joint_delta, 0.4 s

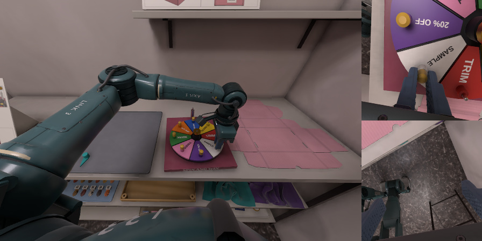R joints -6 108 18 113 -69 93 -152, 352 -398 1052, 0 0 -100, 0 -100 0, 110. L joints 95 9 -97 88 -85 84 2, 441 -34 926, 1 -1 -100, 97 24 1, 14. Torso joints 359. Base. Head 16 40. Camera 111 23 1297, 74 21 -64, 27 -96 0

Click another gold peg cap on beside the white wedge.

L499500499500499499500510 B500500500
